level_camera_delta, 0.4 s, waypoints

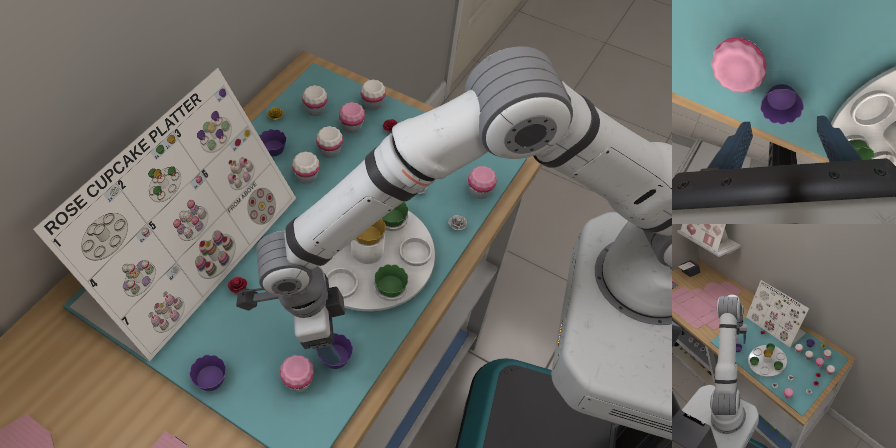R -20 1007 537, 26 96 3, -9 -1 100, 73. Camera 1096, -1 80 60, 100 1 0

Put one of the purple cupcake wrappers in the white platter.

R507552499500499500500
